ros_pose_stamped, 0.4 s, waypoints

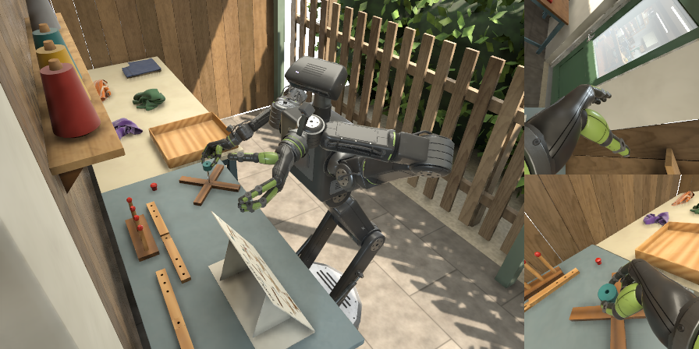R 290 -463 128, 66 36 -66, 49 -87 2, 21, tips 15 22 124, 15 71 125, 7 45 63, -11 43 56, -22 41 51. L 485 333 649, 97 -26 -2, -24 -91 32, 96, tips 15 12 123, 21 -106 124, 4 -106 125, -13 -107 122, -28 -104 102. Base. Camera 741 933 1151, -37 -71 -60, -88 48 -2
right_pose: {position: {x: 0.2897, y: -0.4631, z: 0.1283}, orientation: {x: -0.880, y: -0.232, z: -0.402, w: 0.097}}
right_gripper: {position: 0.0214}
right_thumb: {thumb_x: 0.0150, thumb_y: 0.0219, thumb_z: 0.1242}
right_index: {index_x: 0.0155, index_y: 0.0714, index_z: 0.1254}
right_middle: {middle_x: 0.0065, middle_y: 0.0451, middle_z: 0.0630}
right_ring: {ring_x: -0.0105, ring_y: 0.0431, ring_z: 0.0558}
right_little: {little_x: -0.0219, little_y: 0.0414, little_z: 0.0508}
left_pose: {position: {x: 0.4849, y: 0.3330, z: 0.6490}, orientation: {x: 0.714, y: 0.024, z: 0.669, w: 0.205}}
left_gripper: {position: 0.0960}
left_thumb: {thumb_x: 0.0150, thumb_y: 0.0120, thumb_z: 0.1231}
left_index: {index_x: 0.0211, index_y: -0.1057, index_z: 0.1242}
left_middle: {middle_x: 0.0040, middle_y: -0.1062, middle_z: 0.1253}
left_ring: {ring_x: -0.0126, ring_y: -0.1069, ring_z: 0.1215}
left_little: {little_x: -0.0282, little_y: -0.1044, little_z: 0.1022}
base: {forward: 0.0000, left: 0.0000, turn_left: 0.000}

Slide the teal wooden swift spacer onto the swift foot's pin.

right_pose: {position: {x: 0.2883, y: -0.4621, z: 0.1245}, orientation: {x: -0.881, y: -0.236, z: -0.399, w: 0.089}}
right_gripper: {position: 0.0064}
right_thumb: {thumb_x: 0.0160, thumb_y: 0.0373, thumb_z: 0.1206}
right_index: {index_x: 0.0170, index_y: 0.0565, index_z: 0.1214}
right_middle: {middle_x: 0.0066, middle_y: 0.0444, middle_z: 0.0629}
right_ring: {ring_x: -0.0108, ring_y: 0.0434, ring_z: 0.0556}
right_little: {little_x: -0.0215, little_y: 0.0414, little_z: 0.0508}
left_pose: {position: {x: 0.4846, y: 0.3331, z: 0.6491}, orientation: {x: 0.714, y: 0.024, z: 0.669, w: 0.205}}
base: {forward: 0.0001, left: 0.0002, turn_left: 0.000}
